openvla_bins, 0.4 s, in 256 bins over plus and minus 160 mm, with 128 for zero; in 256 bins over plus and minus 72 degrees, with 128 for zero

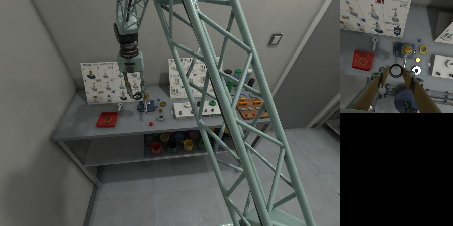R -200 -118 900, 0 73 69, 99 -7 8, 52. Camera 737, 0 -72 -69

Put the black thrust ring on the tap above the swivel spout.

147 78 155 128 128 128 62
